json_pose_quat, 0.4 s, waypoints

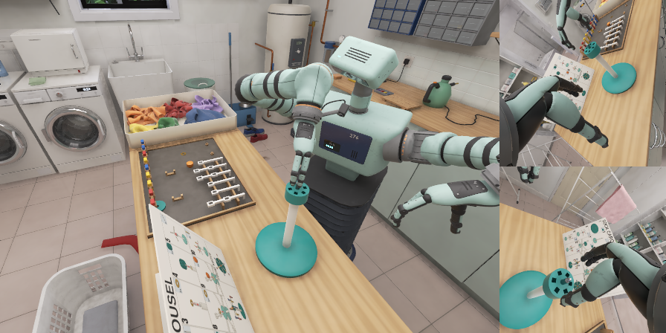R 524 42 307, 0 0 -100, 93 38 0, 70, tips 13 -2 105, 18 80 105, 3 81 105. L 503 295 308, 1 1 -100, -47 88 0, 81, tips 13 10 103, 18 -89 104, 3 -90 105. Base. Camera 935 231 647, -61 -51 -60, -66 75 2
{"right": {"position": [0.524, 0.042, 0.307], "rotation": [0.001, -0.559, -0.829, 0.000], "gripper": 0.070, "thumb": [0.013, -0.002, 0.105], "index": [0.018, 0.080, 0.105], "middle": [0.003, 0.081, 0.105]}, "left": {"position": [0.503, 0.295, 0.308], "rotation": [0.006, -0.243, 0.970, 0.003], "gripper": 0.081, "thumb": [0.013, 0.010, 0.103], "index": [0.018, -0.089, 0.104], "middle": [0.003, -0.090, 0.105]}, "base": [0.000, 0.000, 0.000]}

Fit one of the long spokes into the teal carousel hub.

{"right": {"position": [0.523, 0.040, 0.307], "thumb": [0.013, -0.001, 0.105]}}
